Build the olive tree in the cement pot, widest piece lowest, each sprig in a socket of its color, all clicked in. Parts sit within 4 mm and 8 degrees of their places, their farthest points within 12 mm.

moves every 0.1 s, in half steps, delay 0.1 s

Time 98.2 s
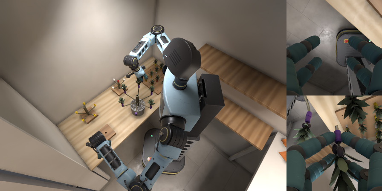C556 R504720434539591516463499593005t519495629i519516628m481506628r481495628e525665489 L445751314500600500511500599038t519527631i519472631m481472631r481528631e500703262

R473526351
R473536351
R474546356
R475554360t500511494i500483492m500483491r500517491e402532383
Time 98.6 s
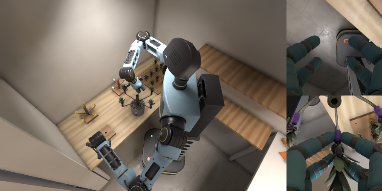C556 R499724408539590516463499593005t519495630i519515628m481506628r481495628e497670470 L445751314500600500511500599038t519527631i519472631m481472631r481528631e500703262

R475556370
R478554386t500511495i500483493m500483492
R483546409r500516491
R488534436i500484493
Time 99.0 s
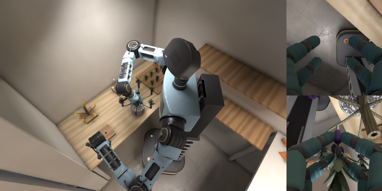C556 R495732389540590516464499593005t519495630i519515628m481506629r481495629e486674453 L445751314500600500511500599038t519527631i519472631m481472631r481528631e500703262

R495522461t500510495i500485494m500485492r500515492
Rt500509496i500487495m500486493r500513493
Rt500506497i500491497m500490495r500509496
Rt500503499i500497499m500496498r500504498
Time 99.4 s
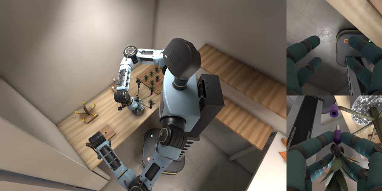C556 R494736382540590516464500593005t519494630i519516628m481506629r481495629e485676448 L445751314500600500511500599038t519527631i519472631m481472631r481528631e500703262

Rt500502499i500499500m500498499r500502499
Rr500502499
hold
Rt500503499i500496499m500496499r500504499
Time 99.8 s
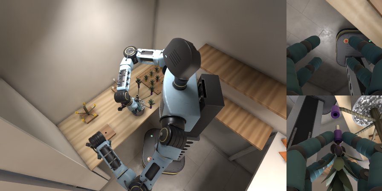C556 R494736382539591515464500593009t519493631i519518629m481507629r481494629e485676448 L445751314500600500511500599038t519527631i519472631m481472631r481528631e500703262

R502500503
R502500506
hold
hold
